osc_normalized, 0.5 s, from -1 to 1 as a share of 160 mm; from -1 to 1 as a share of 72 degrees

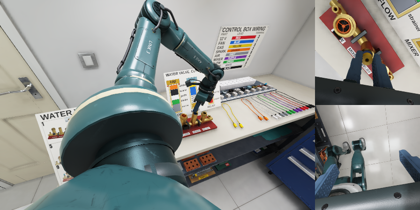R 308 -280 368, 0 0 -100, 0 -100 0, 110. L 403 447 146, -9 10 -99, 78 63 -1, 18. Base. Head 71 38. Camera 57 82 532, 26 74 -62, 95 -33 0

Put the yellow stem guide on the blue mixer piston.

[0.000, 0.000, 0.000, 0.000, 0.000, 0.000, -1.00, -0.002, -0.002, -0.105, 0.000, 0.000, 0.000, 0.82, 0.000, 0.000, 0.000, 0.000, 0.000]
